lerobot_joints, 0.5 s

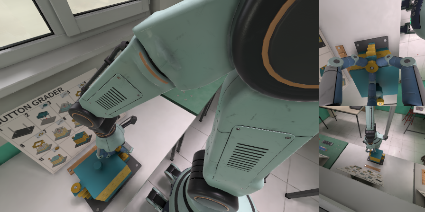R joints -20 -9 132 -5 46 -116, 271 100 143, 0 0 -100, -76 65 0, 23, tips 0 -20 132, 18 9 132, -16 10 131. Torso joints 186. Base. Camera 26 151 631, 41 -50 -77, -77 -63 0
{"j1.pos": -20.1, "j2.pos": -8.7, "j3.pos": 132.0, "j4.pos": -4.9, "j5.pos": 46.5, "j6.pos": -116.5, "grip.pos": 16, "thumb_x.pos": 0.0, "thumb_y.pos": -19.8, "thumb_z.pos": 131.5, "index_x.pos": 17.5, "index_y.pos": 9.3, "index_z.pos": 131.7, "middle_x.pos": -16.3, "middle_y.pos": 10.5, "middle_z.pos": 131.3, "t1.pos": 186.1, "forward.pos": 0.0, "left.pos": 0.0, "turn_left.pos": 0.0}

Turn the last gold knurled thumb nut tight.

{"j1.pos": -20.0, "j2.pos": -8.6, "j3.pos": 132.0, "j4.pos": -4.7, "j5.pos": 46.5, "j6.pos": -54.7, "grip.pos": 6, "thumb_x.pos": 0.0, "thumb_y.pos": -17.5, "thumb_z.pos": 130.4, "index_x.pos": 11.5, "index_y.pos": 6.5, "index_z.pos": 128.8, "middle_x.pos": -12.3, "middle_y.pos": 6.5, "middle_z.pos": 128.3, "t1.pos": 186.1, "forward.pos": 0.0, "left.pos": 0.1, "turn_left.pos": 0.0}
